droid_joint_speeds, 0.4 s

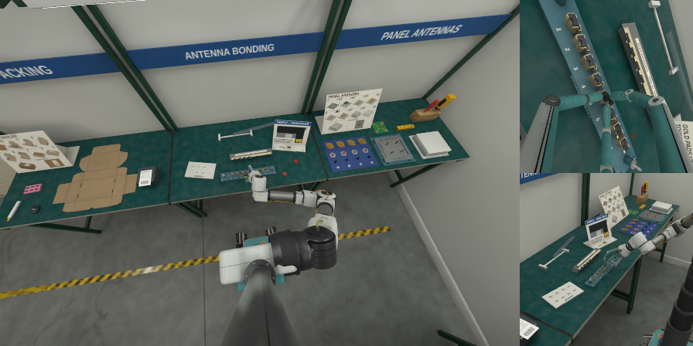R joints 35 33 -79 114 4 -74 131, 556 -28 51, 62 12 -78, 54 -78 31, 15, tips 0 -14 199, 12 7 200, -12 7 199. Torso joints 458. Base. Camera 38 -16 1160, 41 -6 -91, -16 -99 0

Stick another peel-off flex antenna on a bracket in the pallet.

[-0.03, -0.01, 0.00, -0.05, -0.03, 0.05, 0.00, 0.91, 0.000, 0.000, 0.000, 0.000, 0.000, 0.000, 0.000, 0.000, 0.000, 0.000, 0.000, 0.000, 0.000]
